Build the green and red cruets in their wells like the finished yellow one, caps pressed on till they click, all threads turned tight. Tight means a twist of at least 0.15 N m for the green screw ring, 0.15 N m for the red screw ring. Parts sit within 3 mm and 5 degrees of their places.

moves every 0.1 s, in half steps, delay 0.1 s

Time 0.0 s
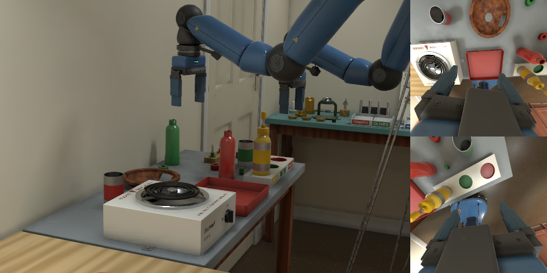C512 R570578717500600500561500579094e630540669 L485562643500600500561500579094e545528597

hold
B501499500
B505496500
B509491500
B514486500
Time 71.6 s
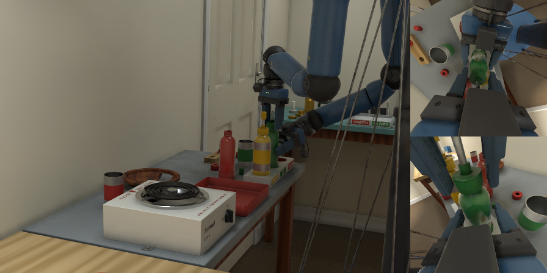C512 R551610712425534443440500580072e654545714 L554591714500600501560500420048e576546638

L500500500500500500500
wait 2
R509494507 L500486500501500502500
R520490514 L501470502505500501500
R536484525 L501448502508500502500
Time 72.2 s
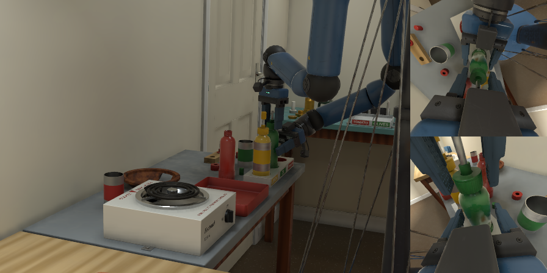C512 R552610712425534443440500580072e654545713 L554590714500600501560501420048e577546638

R548478534 L500432500512500505500
R551474544502502499500 L493426492515496505500
R550472549504508495506 L483428480515492505500
R545466564509520488500 L465440453518482508500
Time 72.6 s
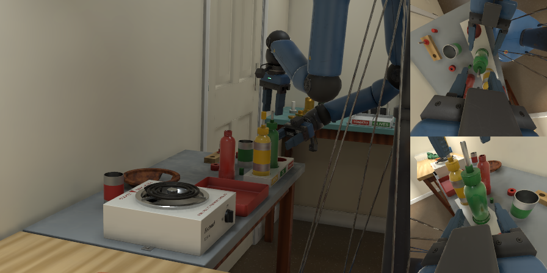C512 R562605720425535444440500580072e657544707 L553577713497599510561510421048e577546636

R532466578513532478511 L451454429519472509500
R497478585514540473500 L447464422517470509500
R460492582512542470504 L452468431516472507500
R437500551509540472500 L465478453511480507500
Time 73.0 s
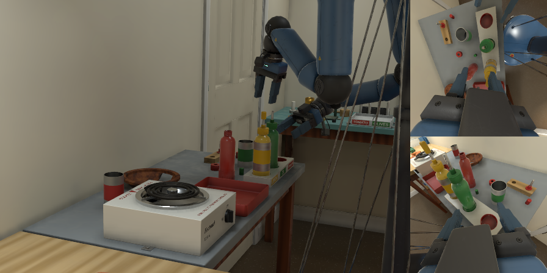C512 R567599736421550464459500591083e660542698 L544565700488597522572524435048e583545624

R426504516508538474500 L478488474506488506500
R427512494506528483500 L487494487502494503500
R434520486504516491500
R448524487501508495500
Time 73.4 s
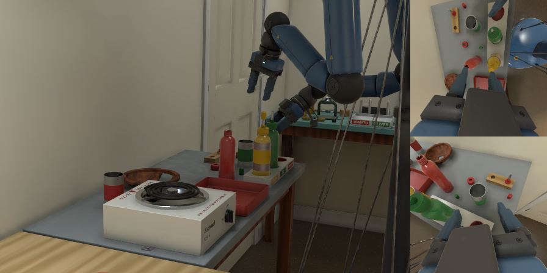C512 R553601742426566488484500599084e662543708 L539562693482595527578530445048e588544618

R467522492
R484514496
hold
hold
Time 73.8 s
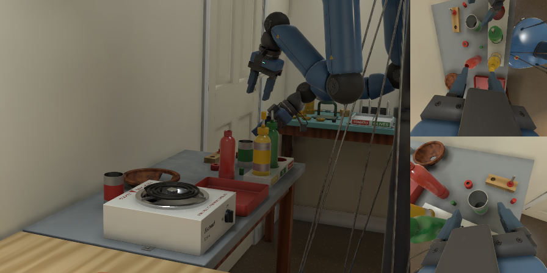C512 R544605740427568491487500599084e657544713 L539562693482595526578530445048e588544618

hold
hold
R493508500
R486516499
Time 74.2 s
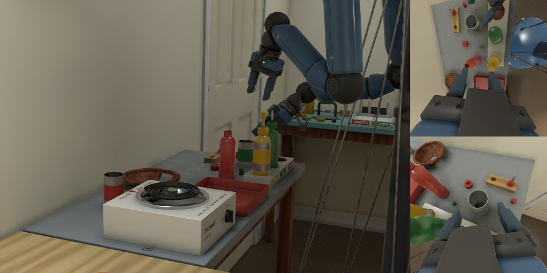C512 R545605740427568491487500599084e657544713 L539562693482595526578530445048e588544618

R476524498500502500500
R467530496
R463534496
R464534498
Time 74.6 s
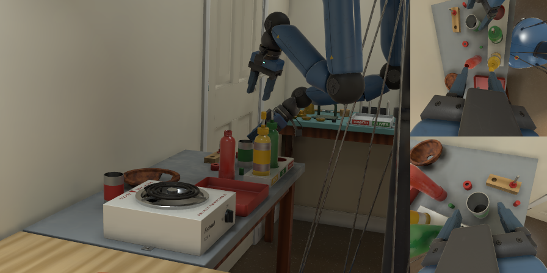C512 R539610739427568491488500599084e652545716 L539562693482595526578530445048e588544618

R473526497
R483518498
R493508500
hold
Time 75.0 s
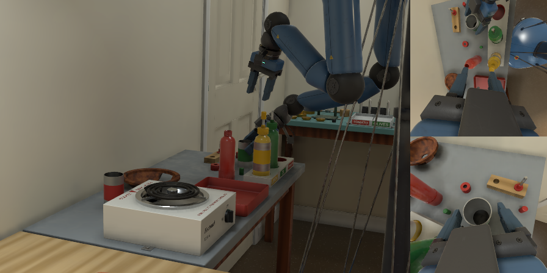C512 R533617739427568492488500599084e645546719 L539562693482595526578530445048e588544618

hold
R502500499500500500467
R500500500
hold
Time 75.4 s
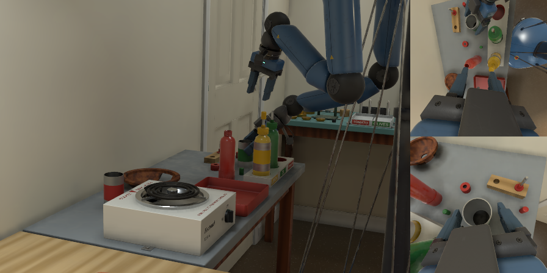C512 R533617739427568491488500599084e645546719 L539562693482595526578530445048e588544618

hold
hold
hold
R500494500
